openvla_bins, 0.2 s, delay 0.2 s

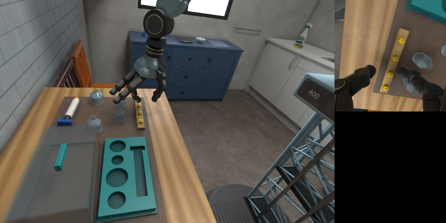R -89 -57 706, -23 81 54, -87 8 -48, 46, tips 0 -42 176, 30 124 158, 0 26 178, -30 124 158. Camera 486, 14 -80 -59

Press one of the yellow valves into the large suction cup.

124 134 128 128 129 129 52 128 124 128 128 128 128 128 127 128 128 128 128
